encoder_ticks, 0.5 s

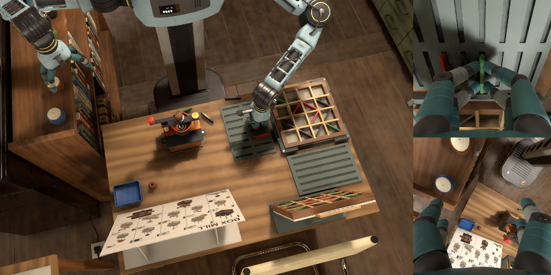R joints 97 102 -65 129 -70 115 91, 286 -394 353, 0 0 -100, -50 87 0, 112, tips 19 -66 131, 19 66 131, -19 66 131, -19 -66 131. L joints 67 49 -94 99 71 -72 54, 448 209 22, 0 0 -100, -100 0 0, 0, tips 19 7 129, 19 -8 130, -19 -8 130, -19 8 130. Torso joints 749. Base. Camera 930 -83 1232, -35 6 -93, 22 97 -2
3148,3209,1310,3512,1251,3358,3083,112,19,-66,131,19,66,131,-19,66,131,-19,-66,131,2810,2604,980,3175,2851,1233,2659,0,19,7,129,19,-8,130,-19,-8,130,-19,8,130,749,0,0,2048

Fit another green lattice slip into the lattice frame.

3147,3210,1308,3513,1249,3355,3083,112,19,-66,131,19,66,131,-19,66,131,-19,-66,131,2853,2668,1048,3081,2948,1215,2792,0,19,-20,111,19,32,95,-19,32,95,-19,-32,96,750,0,0,2048
